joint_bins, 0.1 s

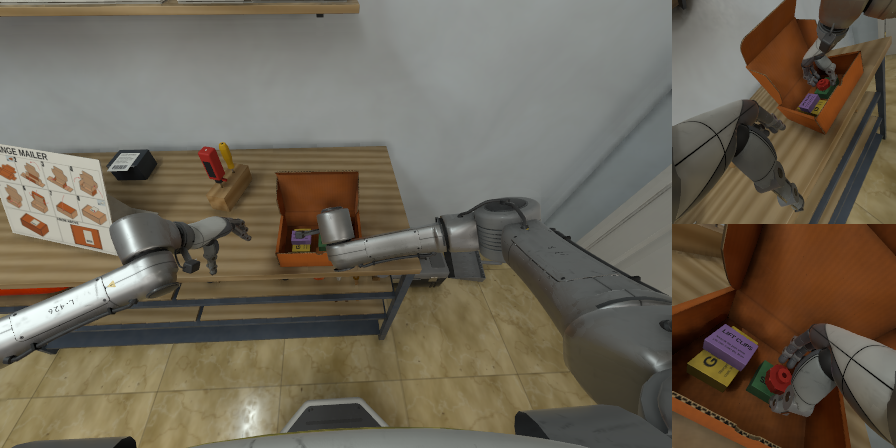R joints 58 28 -90 97 17 -74 101, 633 -7 848, 5 0 -100, 100 -2 6, 53, tips 13 16 134, 25 85 136, 6 85 136, -11 86 131. L joints 17 63 -42 132 32 -56 38, 521 248 942, 6 -4 -100, -87 50 -7, 104, tips 9 10 133, 24 -108 136, 7 -113 136, -11 -113 131. Torso joints 811. Base. Head -3 50. Camera 132 -2 1505, 64 -3 -77, -5 -100 0

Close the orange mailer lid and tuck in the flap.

129 129 129 130 129 127 128 129 128 128 128 128 128 128 128 128 128 128 128 128 128 128 128 128 128 128 128 255 128 128 128 128 128 128 128 128 128 128 128 128 128 128 128 128 128 128
